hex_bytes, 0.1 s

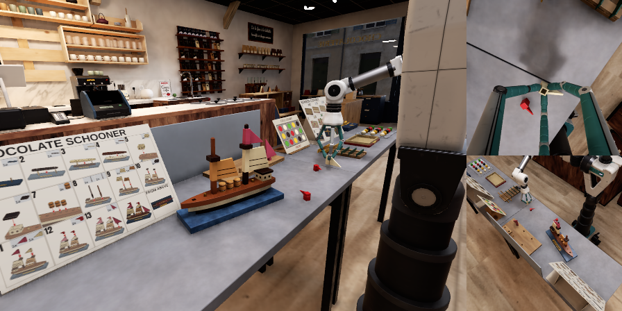R 421 336 1008, 0 100 0, 68 0 -73, 16, tips 0 -14 198, 13 7 198, -12 7 198. Base. Camera 386, -1 30 95, 100 3 0

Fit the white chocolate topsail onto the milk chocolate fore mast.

7417EA72D8017FE7A3FE9800800800800800800800800800800800800
